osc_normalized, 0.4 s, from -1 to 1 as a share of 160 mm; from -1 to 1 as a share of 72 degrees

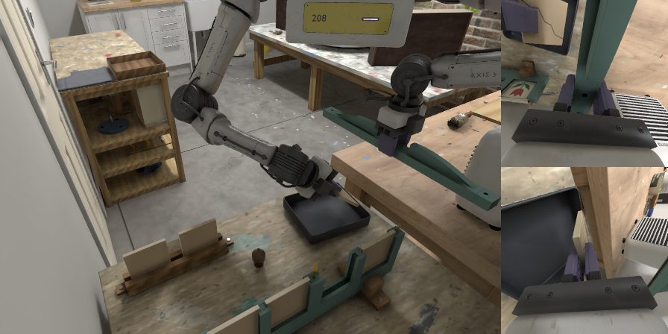R 308 18 916, -44 62 -64, -38 52 77, 8. L 268 144 1033, 0 0 -100, -69 73 0, 32. Base. Camera 970 -24 1443, -79 -21 -58, -24 97 -2

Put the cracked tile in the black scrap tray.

[0.022, 0.000, -0.131, 0.000, 0.000, 0.000, 1.00, 0.000, 0.000, 0.000, 0.000, 0.000, 0.000, 1.00, 0.000, 0.000, 0.000]
